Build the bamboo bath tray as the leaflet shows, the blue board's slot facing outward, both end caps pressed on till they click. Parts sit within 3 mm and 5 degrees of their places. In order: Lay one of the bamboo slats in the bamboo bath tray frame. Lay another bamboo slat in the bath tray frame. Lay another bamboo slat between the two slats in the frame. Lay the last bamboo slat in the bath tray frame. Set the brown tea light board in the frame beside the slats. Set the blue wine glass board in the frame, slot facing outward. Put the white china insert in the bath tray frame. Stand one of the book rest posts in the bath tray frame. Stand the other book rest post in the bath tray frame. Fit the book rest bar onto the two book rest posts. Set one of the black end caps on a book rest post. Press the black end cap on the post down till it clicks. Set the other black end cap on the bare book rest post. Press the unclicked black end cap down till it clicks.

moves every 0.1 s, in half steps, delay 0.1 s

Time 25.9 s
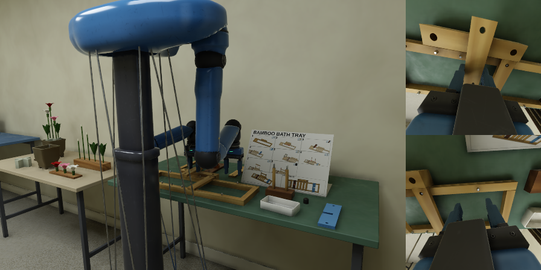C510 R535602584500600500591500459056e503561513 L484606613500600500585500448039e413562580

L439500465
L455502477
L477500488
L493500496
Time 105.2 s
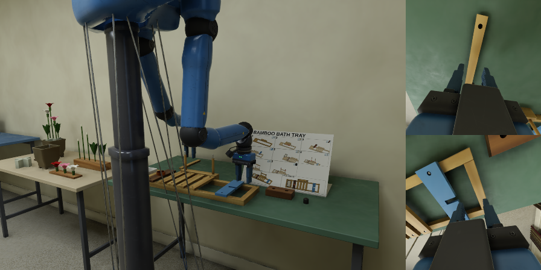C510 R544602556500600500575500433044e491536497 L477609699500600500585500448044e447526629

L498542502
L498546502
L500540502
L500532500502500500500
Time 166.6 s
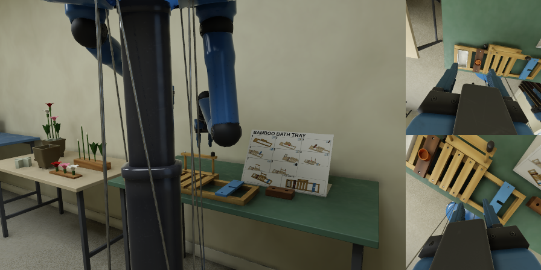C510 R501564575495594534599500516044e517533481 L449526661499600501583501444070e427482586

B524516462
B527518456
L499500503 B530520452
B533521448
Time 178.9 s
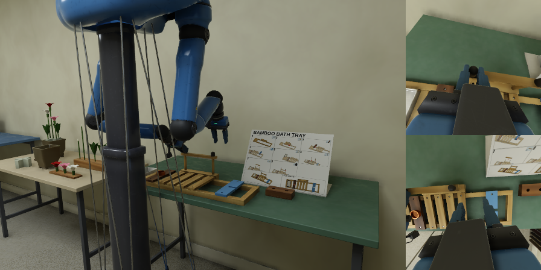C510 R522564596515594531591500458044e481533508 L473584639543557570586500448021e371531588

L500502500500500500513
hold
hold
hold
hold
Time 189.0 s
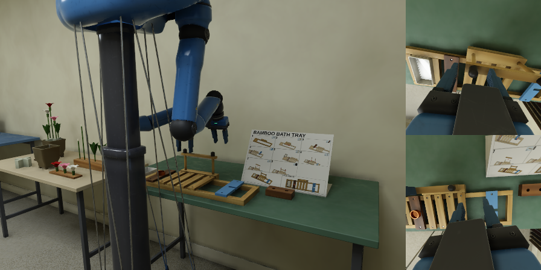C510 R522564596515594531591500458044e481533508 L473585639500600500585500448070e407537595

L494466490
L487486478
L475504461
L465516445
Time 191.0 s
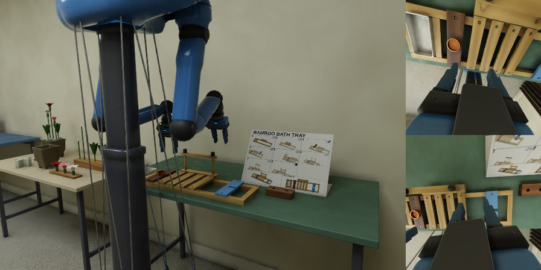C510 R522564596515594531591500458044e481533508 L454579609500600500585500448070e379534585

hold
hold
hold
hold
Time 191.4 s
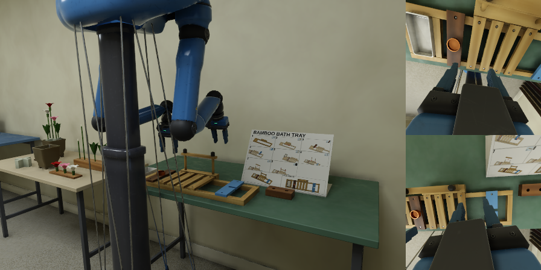C510 R522564596515594531591500458044e481533508 L454579609500600500585500448070e379534585

done
